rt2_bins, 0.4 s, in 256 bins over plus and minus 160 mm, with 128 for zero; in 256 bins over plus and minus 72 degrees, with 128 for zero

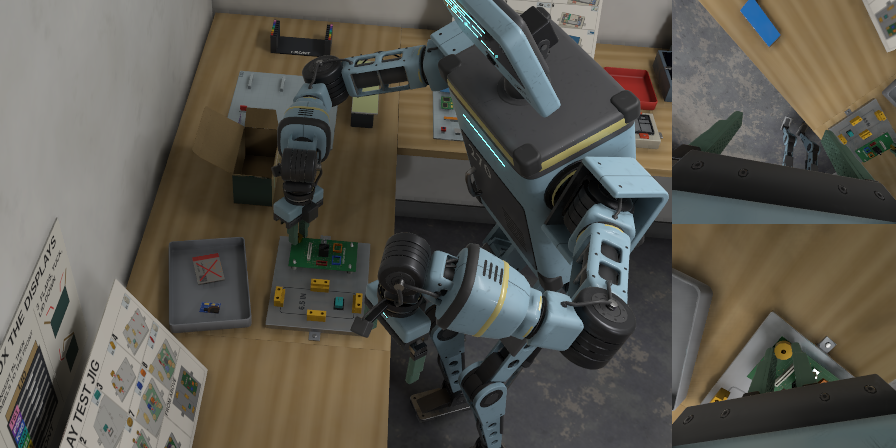R 476 -162 50, 0 1 -100, -90 -44 0, 22. L 512 361 306, 0 0 -100, 17 -98 0, 110. Base. Camera 958 1077 1430, -30 -64 -71, -93 38 5

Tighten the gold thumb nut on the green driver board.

0 127 128 128 128 128 128 169 128 128 128 128 128 128 0 128 128 128
